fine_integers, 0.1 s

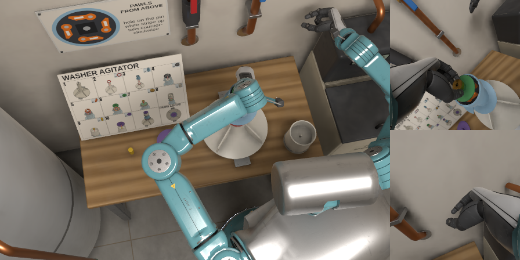R 569 -377 392, 67 47 -57, 58 -82 0, 7, tips 15 31 124, 15 62 126, 7 44 74. L 485 -89 354, 0 0 -100, -88 47 0, 20, tips 14 -29 123, 23 -65 125, 5 -63 124. Base. Camera 109 316 1541, 27 -17 -95, -52 -86 0
56856,-37717,39191,-24427,-7737,-12744,703,1532,3101,12437,1524,6242,12552,662,4365,7402,48490,-8867,35361,-16176,26914,76,2050,1386,-2878,12349,2338,-6526,12459,547,-6329,12365,0,0,0

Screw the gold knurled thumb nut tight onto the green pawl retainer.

56860,-37721,39178,-24429,-7731,-12739,688,1542,3076,12441,1599,6223,12563,656,4372,7329,48506,-8992,35366,-10482,29590,70,557,1902,-6002,11018,2123,-4946,11932,524,-5079,11772,-3,6,-1
